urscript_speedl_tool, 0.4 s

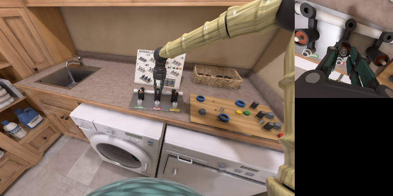R 77 439 626, -1 100 -1, 99 0 -11, 26. Base. Camera 558, 0 65 76, 100 0 0

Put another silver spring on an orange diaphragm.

speedl(in_tool([-0.020, 0.132, -0.064, -0.01, 0.01, 0.47]), a=5)
rq_move(181)
set_base([0.000, 0.000, 0.000])
